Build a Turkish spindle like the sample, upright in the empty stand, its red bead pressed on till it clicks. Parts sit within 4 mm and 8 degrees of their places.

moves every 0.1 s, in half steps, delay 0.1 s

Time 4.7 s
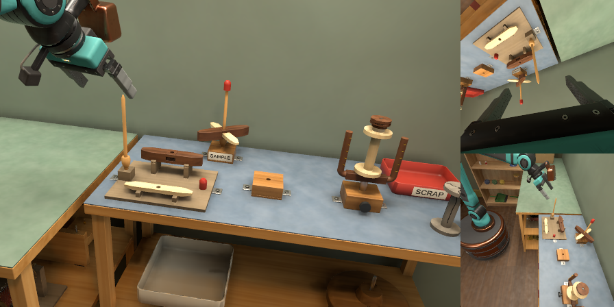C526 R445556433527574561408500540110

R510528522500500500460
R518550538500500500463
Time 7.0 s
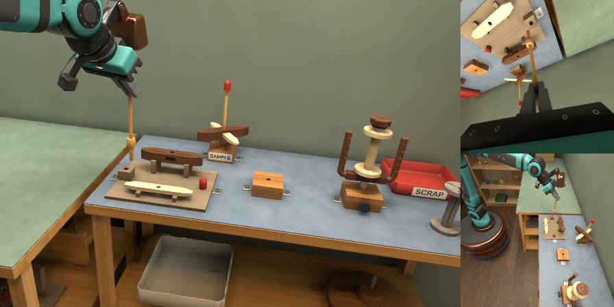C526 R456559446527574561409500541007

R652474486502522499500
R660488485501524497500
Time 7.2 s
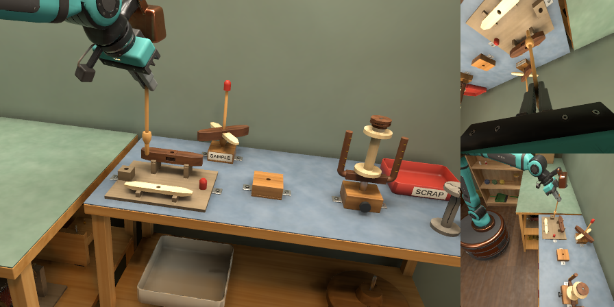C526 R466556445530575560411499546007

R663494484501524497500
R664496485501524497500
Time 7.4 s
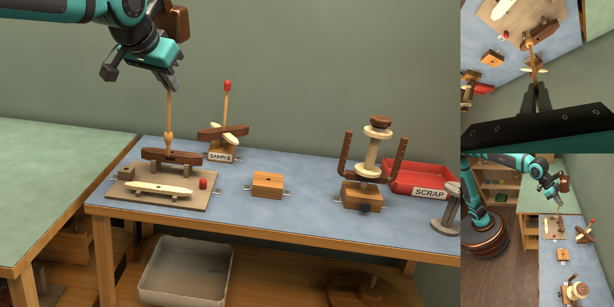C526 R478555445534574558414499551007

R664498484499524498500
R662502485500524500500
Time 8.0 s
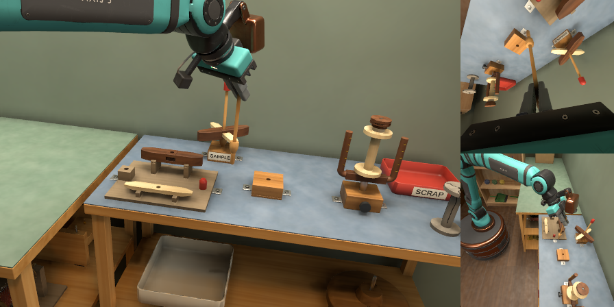C526 R518558442543574551424499565007

R587520491
R553512494
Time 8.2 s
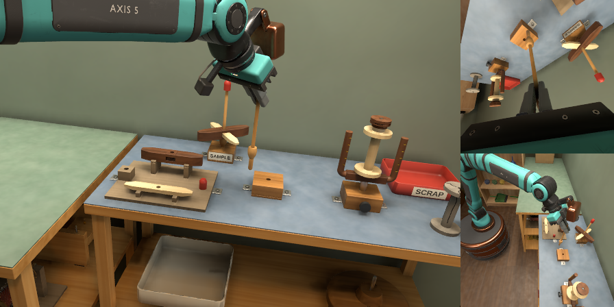C526 R524559441544574550425500566007

hold
hold
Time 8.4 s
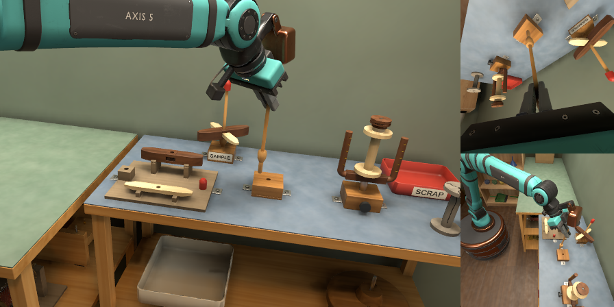C526 R528561441545574550425500566007

hold
hold
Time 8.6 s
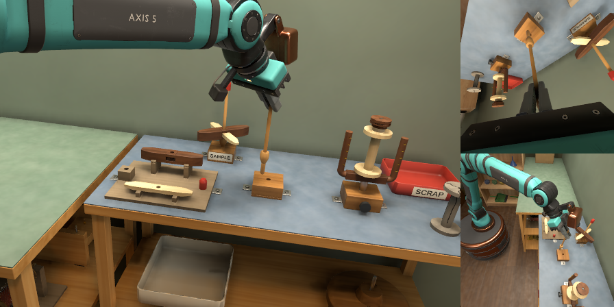C526 R529561441545574550425500566007

R509504510
R519510521
R526518530
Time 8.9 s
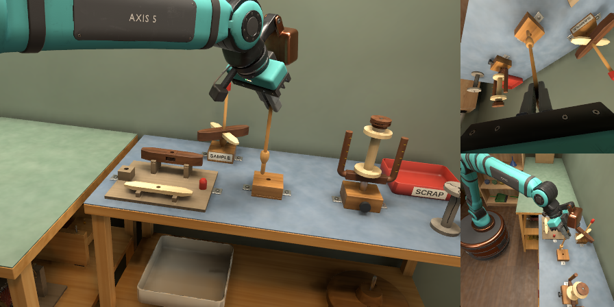C526 R530561441545574550425500566007

R527522527501500499500
R519524518
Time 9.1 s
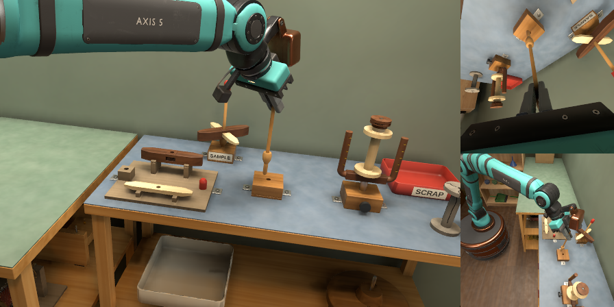C526 R531562443545574550425500566007

R509526508
R503532503
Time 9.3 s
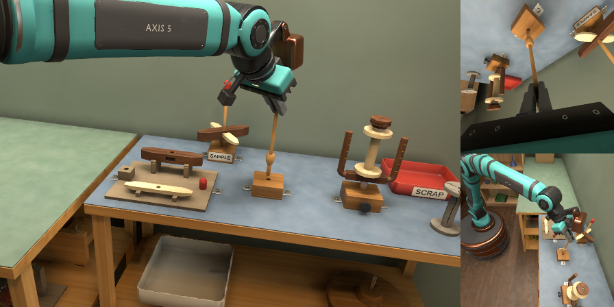C526 R533564445545574550425500566007

R500536500
R499538499
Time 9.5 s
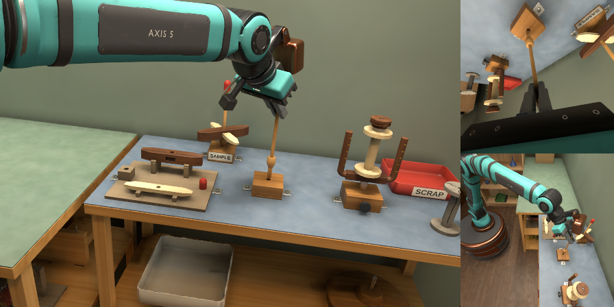C526 R534567446545574551425500566007

R500536497
R499526499
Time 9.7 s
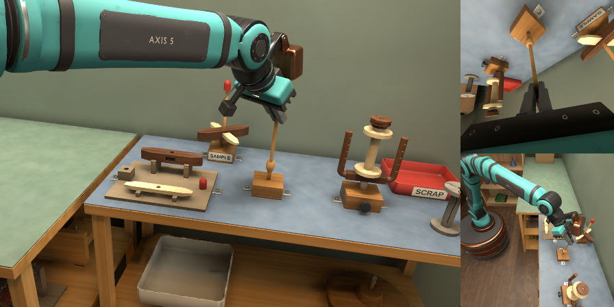C526 R534570446545573551425500566007

hold
hold
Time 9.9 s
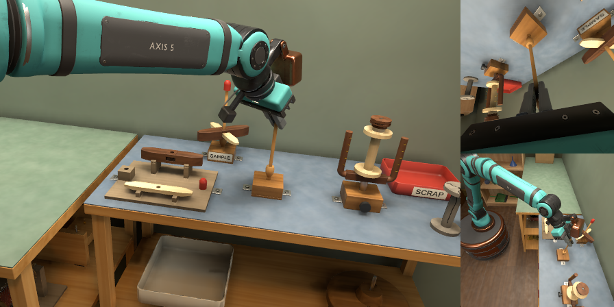C526 R534573446545573551425500566007

hold
hold
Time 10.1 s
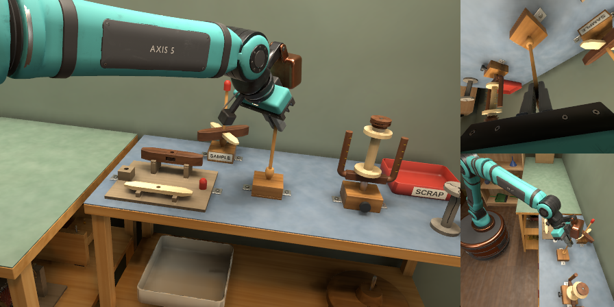C526 R534573446545573551425500566007

R499498496500500500517
hold
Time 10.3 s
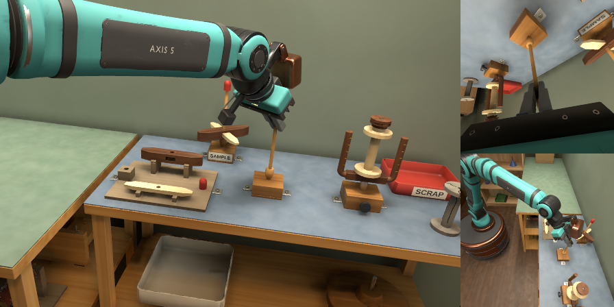C526 R534573446545573551425500566008

hold
hold
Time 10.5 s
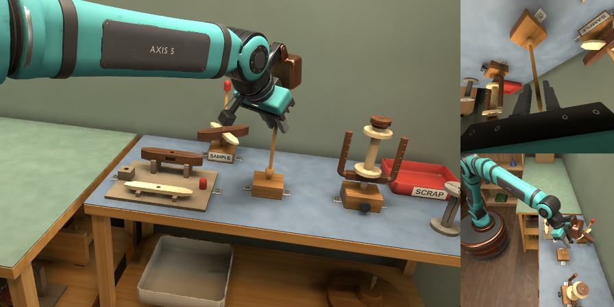C526 R534574446545574551425500566024

hold
R499496499
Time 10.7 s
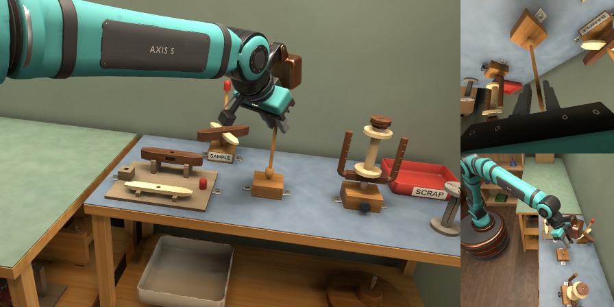C526 R534574446545574551425500566024

hold
hold
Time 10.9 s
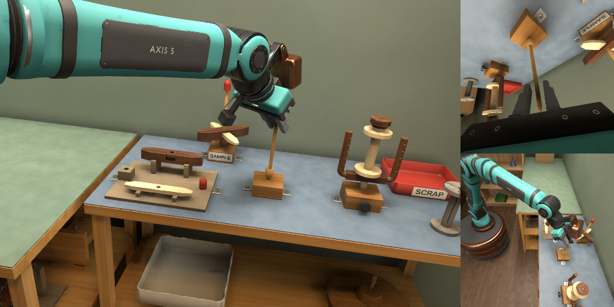C526 R534574446545574551425500566024

hold
R483496481500500500509
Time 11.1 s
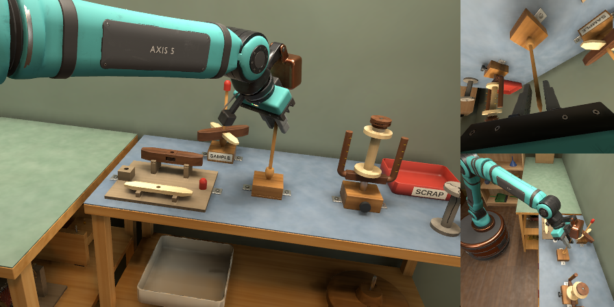C526 R534574446545574551425500566024

R463496464500502500516
R434500449500510500500
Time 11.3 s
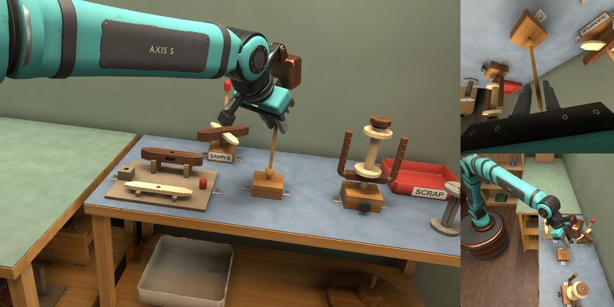C526 R533574445545574550425500566024

R406506445500520500517
R385516453500532500500
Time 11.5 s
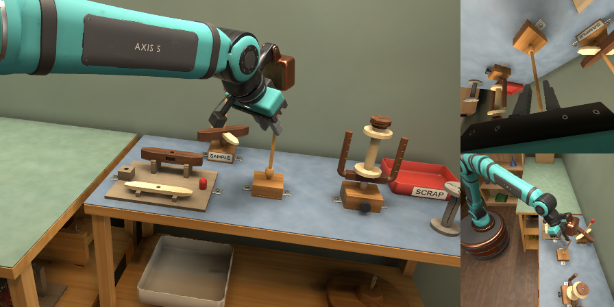C526 R528574441546574550427500568024

R372524465500542500500
R367528474500548500500
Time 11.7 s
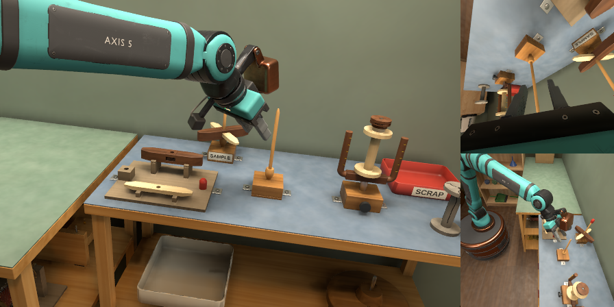C526 R520575438550574546433500574041

R364530478500552500500
R363528479500554500500
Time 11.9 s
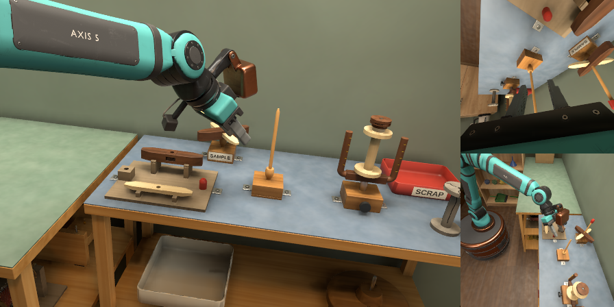C526 R509578436555574539442500582041

R361528478500554500500
R360528479500556500503
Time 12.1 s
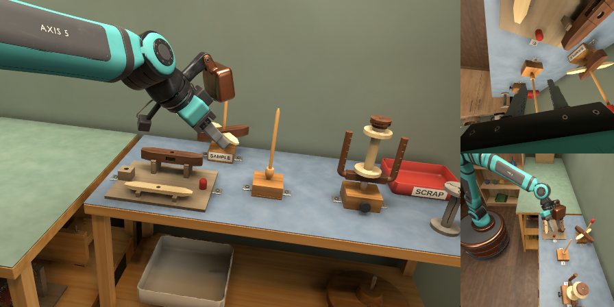C526 R499580435560574531454500589041

R360530478500556500500
R359530478500556500500
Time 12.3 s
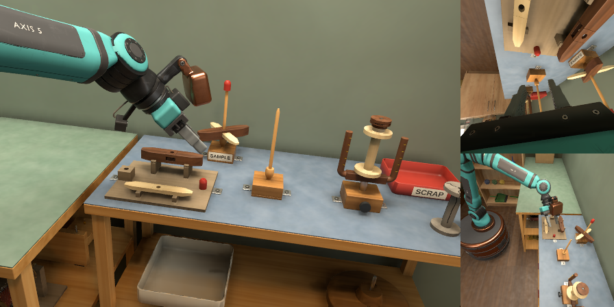C526 R489583433564574522468500595044

R360530478500554500500
R365528480500552500500
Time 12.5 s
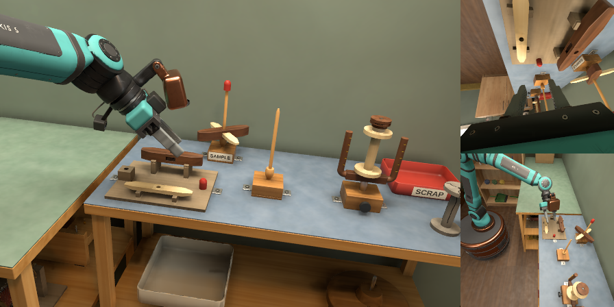C526 R475586431567573510485500599044

R375526481500548500500
R397520485500540500500
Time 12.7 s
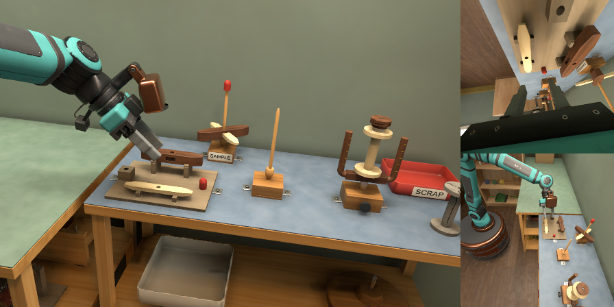C526 R468588430568573504495500600044

R420516486500530502500
R448510492498520502500
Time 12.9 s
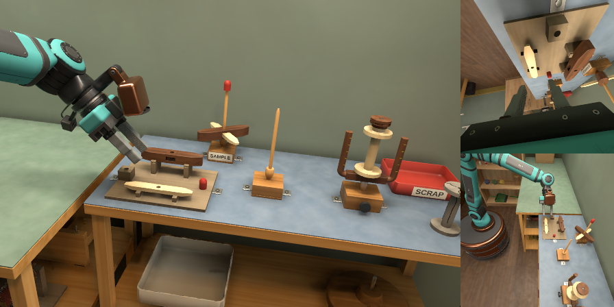C526 R460589429568573497505499600044

hold
hold
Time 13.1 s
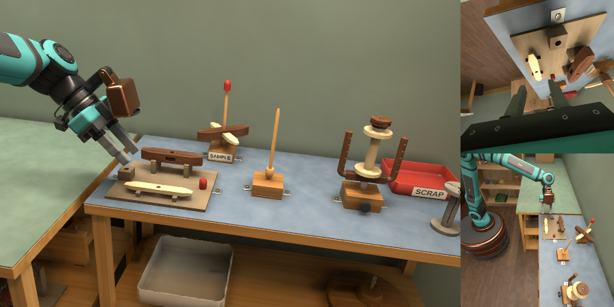C526 R456590429568573493511500599044

hold
hold
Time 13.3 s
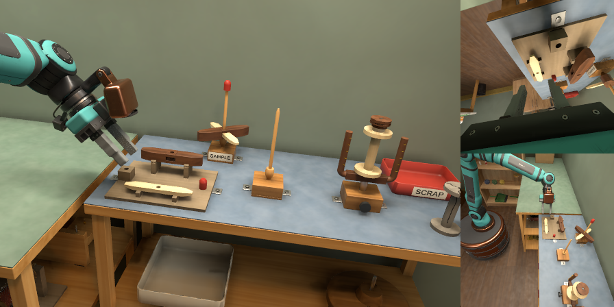C526 R455591429567573492512500599044

hold
R502516496500500500497
R504534496502500500495
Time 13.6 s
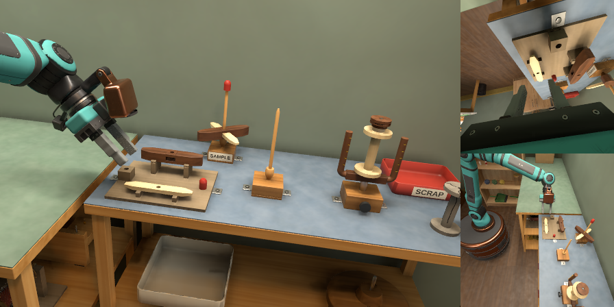C526 R455591429567574492512500599044

R505558495
R508568497
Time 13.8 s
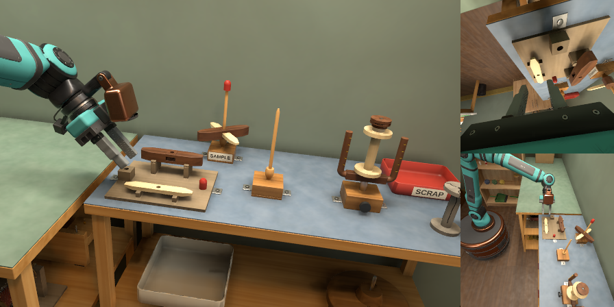C526 R456595428567574492512500599039

R508566497500500500500
R508558497500500500496
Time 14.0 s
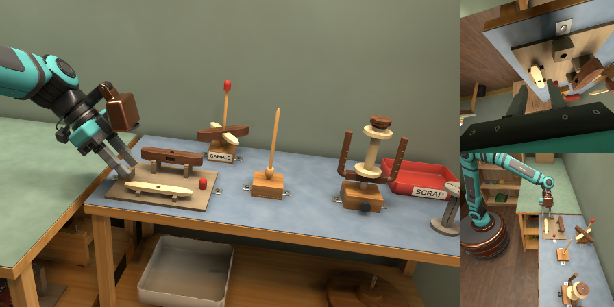C526 R456600428567573492512500599039

R510548497
R509536495
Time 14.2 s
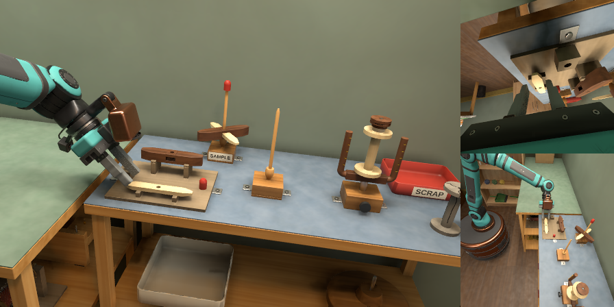C526 R457604428567574492512500599035

R507524495
hold
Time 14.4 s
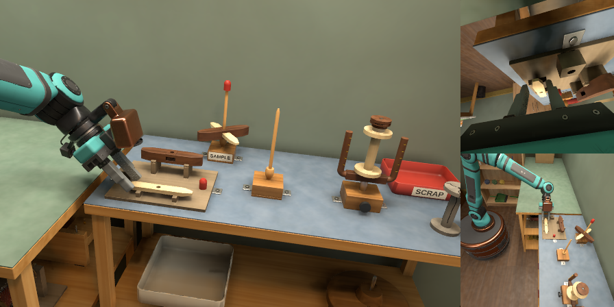C526 R458607428567574492512500599035

hold
R500498498500500500465
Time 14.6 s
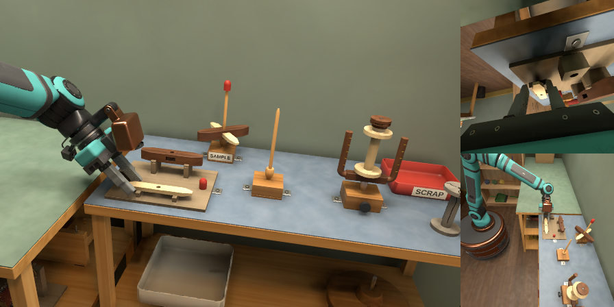C526 R458608428567574492512500599035

hold
hold
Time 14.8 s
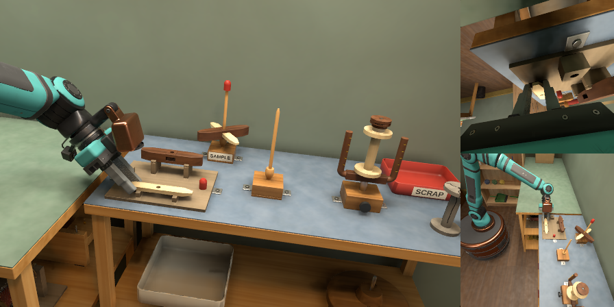C526 R458608428567574492512500599022

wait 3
R500482496500496500500
R499470494500490500500
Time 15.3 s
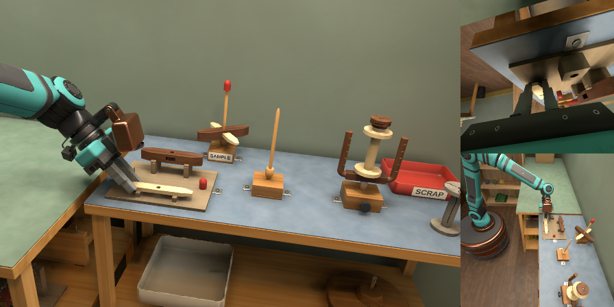C526 R458608428567574492512500599021

R501468490500478500500
R501474486500466500500
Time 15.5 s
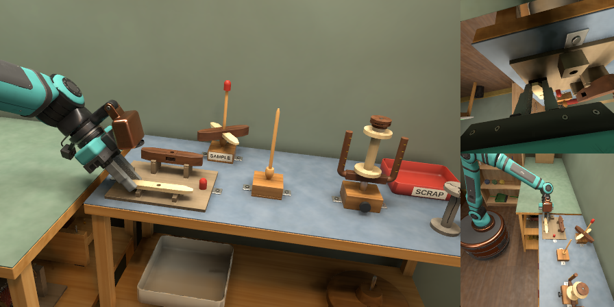C526 R458606428567574494509500600021

R501484482500456500500
R501488480502452500500
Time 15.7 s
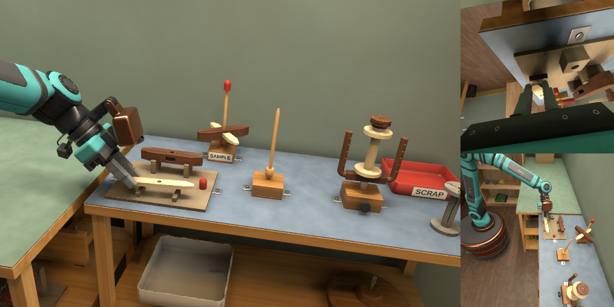C526 R459604427568574499500500600021

R503488480502450500500
R504490480502448500500
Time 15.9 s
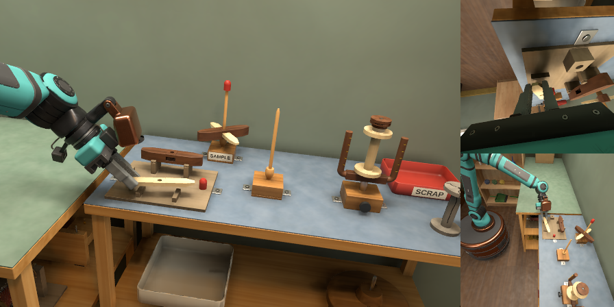C526 R459604425567574508488500599021

R505490481500448500500
R506490481500448498500
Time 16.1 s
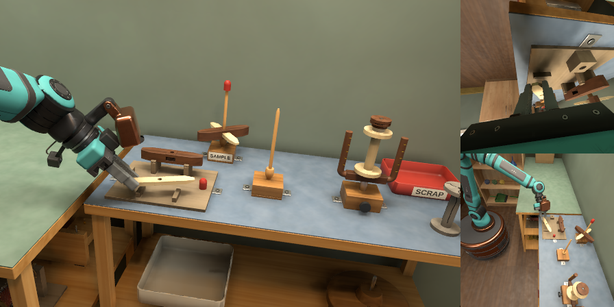C526 R459603424565574517474500597021

R507490483501448498500
R509490482502448501500
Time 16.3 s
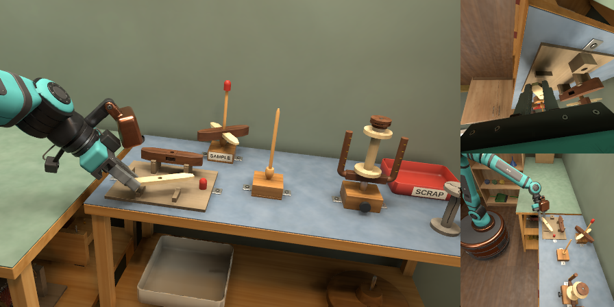C526 R460603423562574526461500592021

R510492483502446501500
R511492483502446501500
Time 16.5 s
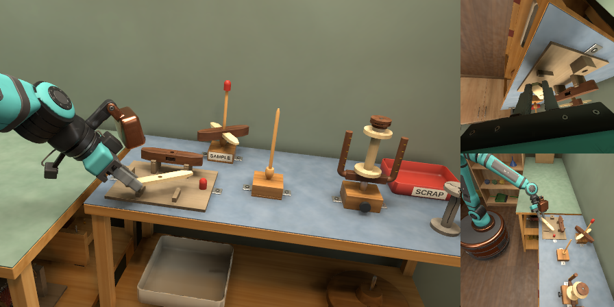C526 R461602421557574536446500584021

R512492484500446500500
R514494485500448500500
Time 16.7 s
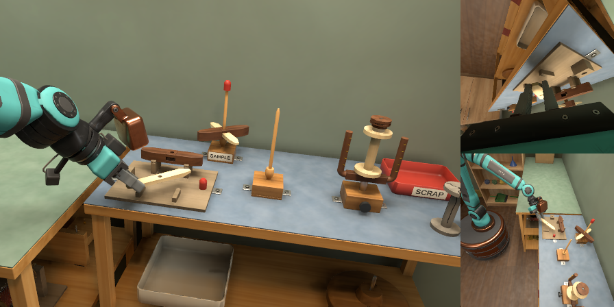C526 R462602421552574542437500578021

R515494486501450498500
R516494490501452499500
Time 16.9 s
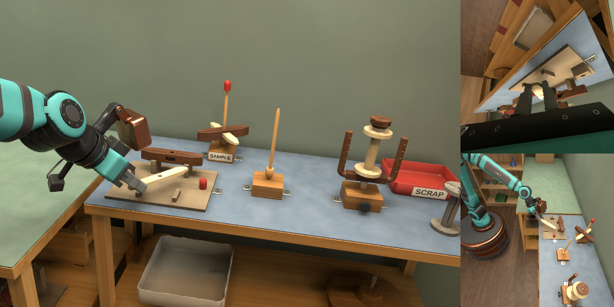C526 R462602420546574549427500568021

R516494491502454499500
R517494489502454499500
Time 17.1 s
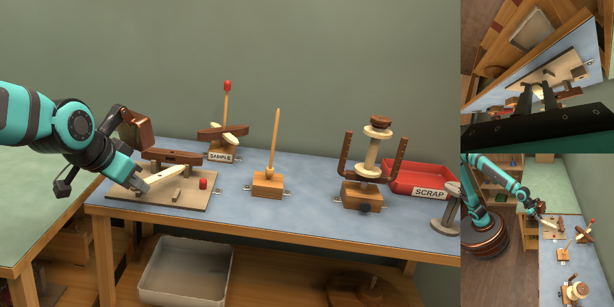C526 R464602419540574554419500559021

R516496491502454499500
R518496491502450499500
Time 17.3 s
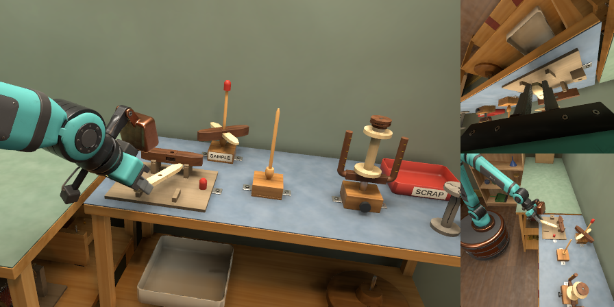C526 R465602418533574558413500549021

R518496495502450499500
R518494496502452499500
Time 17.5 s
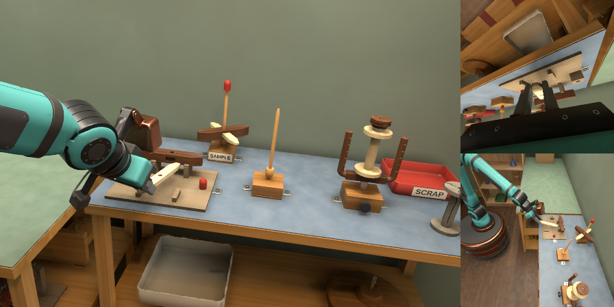C526 R467602418525574562407500538021

R515494499502456499500
R512494498502464499500
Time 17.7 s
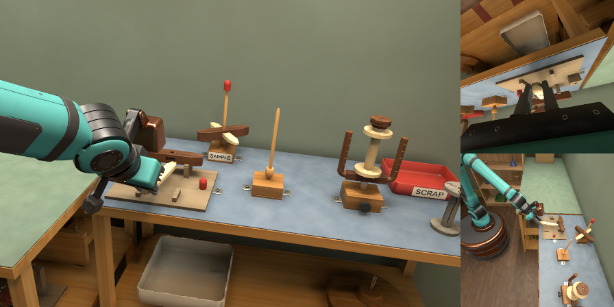C526 R468602418516574566403500523021

R508494498502474500500
hold
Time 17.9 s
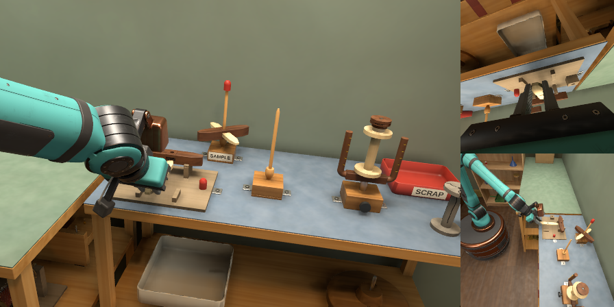C526 R469602418511574567401500516021

hold
hold
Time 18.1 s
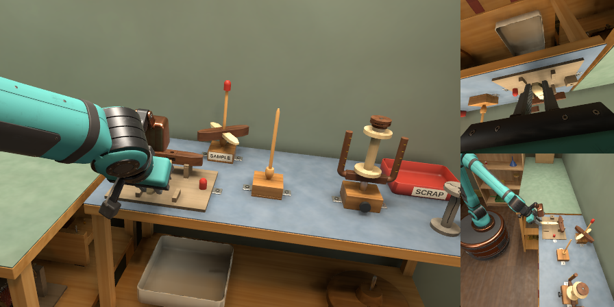C526 R469602418508573567401500512021

hold
hold
R501498506
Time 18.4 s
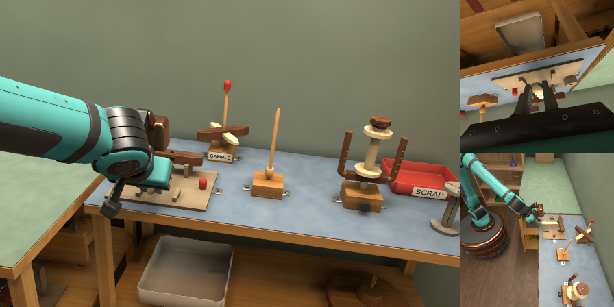C526 R469601418508573567401500512021

R502496514500502500500
R501496526
